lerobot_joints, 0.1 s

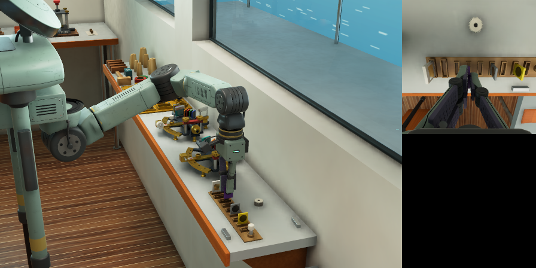R joints -5 111 83 92 68 96 96, 595 -362 67, -1 -1 -100, -10 -100 1, 3. Torso joints 588. Base. Camera -29 -1547 776, 38 84 -38, 91 -41 1
{"j1.pos": -5.5, "j2.pos": 111.4, "j3.pos": 82.6, "j4.pos": 92.5, "j5.pos": 67.8, "j6.pos": 95.5, "j7.pos": 95.9, "grip.pos": 3, "t1.pos": 588.1, "forward.pos": 0.0, "left.pos": 0.0, "turn_left.pos": 0.0}

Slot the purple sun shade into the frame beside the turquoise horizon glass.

{"j1.pos": -6.4, "j2.pos": 114.0, "j3.pos": 79.5, "j4.pos": 89.8, "j5.pos": 65.2, "j6.pos": 99.2, "j7.pos": 97.7, "grip.pos": 0, "t1.pos": 588.1, "forward.pos": 0.0, "left.pos": 0.0, "turn_left.pos": 0.0}
